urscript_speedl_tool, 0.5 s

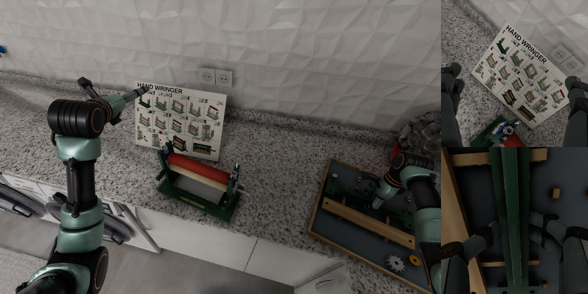R 562 723 356, 0 100 0, 51 0 86, 31, tips 0 -24 145, 12 24 146, -12 24 146. L -287 372 501, -7 49 87, 87 -40 29, 126, tips 0 75 145, 12 -74 147, -12 -74 147. Base. Head 0 49. Camera 757, 0 75 66, 100 0 0

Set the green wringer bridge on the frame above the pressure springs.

speedl(in_tool([0.053, 0.001, -0.100, 0.01, 0.02, 0.03]), a=5) # right
rq_move(224) # right
set_thumb([0.000, 0.011, -0.006]) # right
set_index([0.000, -0.010, -0.004]) # right
set_middle([0.000, -0.010, -0.004]) # right
speedl(in_tool([0.000, 0.001, 0.000, 0.00, 0.00, 0.00]), a=5) # left
rq_move(0) # left
set_thumb([0.000, 0.000, 0.000]) # left
set_index([0.000, 0.000, 0.000]) # left
set_middle([0.000, 0.000, 0.000]) # left
set_base([0.000, 0.000, 0.000])
set_head([0.00, 0.00])
